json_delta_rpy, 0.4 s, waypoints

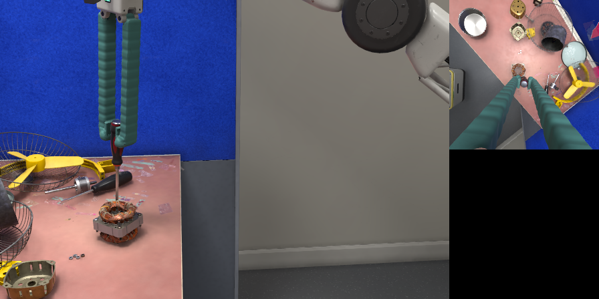R 1118 344 989, 10 3 -99, 100 0 10, 25. Camera 246 1014 1363, 60 -71 -36, -77 -64 0

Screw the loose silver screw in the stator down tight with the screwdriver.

{"arm": {"position": {"x": 0.0, "y": -0.4, "z": 0.8}, "rotation": {"roll": -3.7, "pitch": 0.3, "yaw": 37.6}, "grip": 0.01}}
